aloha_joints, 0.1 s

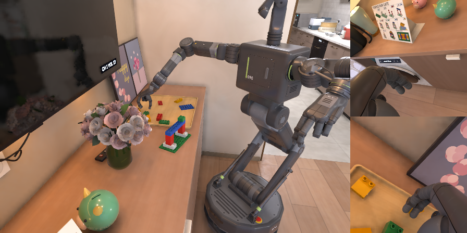R joints 97 75 -125 94 -135 54 -86, 452 -539 67, 0 0 -100, 65 -76 0, 45, tips 15 17 125, 24 77 125, 7 77 125, -10 41 66, -22 39 59. L joints 55 104 -37 124 90 -65 28, 359 419 328, 0 0 -100, -100 0 0, 77, tips 15 0 124, 24 -93 126, 6 -93 125, -10 -40 66, -21 -39 60. Torso joints 299. Base. Camera 983 671 692, -47 -75 -47, -84 54 0
[0.962, 1.811, -0.652, 2.163, 1.568, -1.141, 0.485, 0.81, 0.015, 0.000, 0.124, 0.024, -0.093, 0.126, 0.006, -0.093, 0.125, -0.010, -0.040, 0.066, -0.021, -0.039, 0.060, 1.691, 1.312, -2.183, 1.648, -2.365, 0.940, -1.498, 0.47, 0.015, 0.017, 0.125, 0.024, 0.077, 0.125, 0.007, 0.077, 0.125, -0.010, 0.041, 0.066, -0.022, 0.039, 0.059, 0.299, 0.000, 0.000, 0.000]

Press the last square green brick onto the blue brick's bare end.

[0.962, 1.811, -0.652, 2.162, 1.568, -1.141, 0.485, 0.80, 0.015, 0.000, 0.124, 0.024, -0.093, 0.126, 0.006, -0.093, 0.125, -0.010, -0.040, 0.065, -0.021, -0.040, 0.059, 1.690, 1.311, -2.182, 1.648, -2.364, 0.941, -1.498, 0.47, 0.015, 0.017, 0.125, 0.024, 0.077, 0.125, 0.007, 0.077, 0.125, -0.010, 0.041, 0.065, -0.021, 0.039, 0.059, 0.299, 0.000, 0.000, 0.000]
